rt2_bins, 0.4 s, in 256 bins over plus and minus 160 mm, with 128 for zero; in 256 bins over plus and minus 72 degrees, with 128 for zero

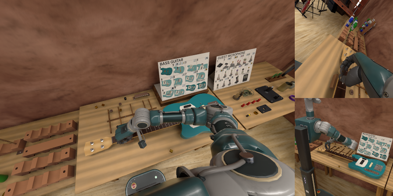R 333 39 137, 0 1 -100, 9 100 1, 16, tips 15 32 124, 24 63 125, 6 62 125, -10 43 56, -22 42 51. Base. Head -17 53. Camera 124 -25 769, 58 -18 -80, -30 -95 0

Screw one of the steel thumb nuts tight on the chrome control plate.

0 140 42 128 128 128 122 252 128 128 128 128 128 128 128 128 128 128 128 128 128 128 128 128 128 128 128 128
